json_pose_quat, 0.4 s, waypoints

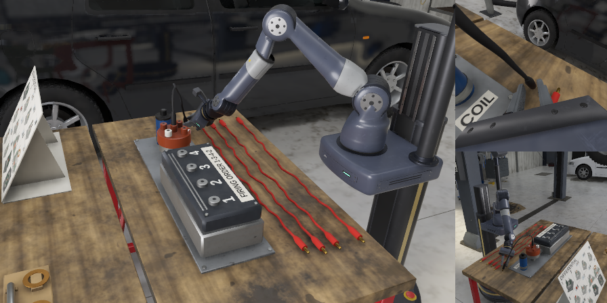R 512 -455 42, 34 -75 -57, -68 -62 40, 26. Base. Camera 1002 1025 779, -36 -80 -49, -92 39 3
{"arm": {"position": [0.512, -0.455, 0.042], "rotation": [0.339, 0.842, -0.276, 0.315], "gripper": 0.026}, "base": [0.000, 0.000, 0.000]}

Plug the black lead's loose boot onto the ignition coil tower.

{"arm": {"position": [0.514, -0.459, 0.039], "rotation": [0.339, 0.842, -0.276, 0.316]}}
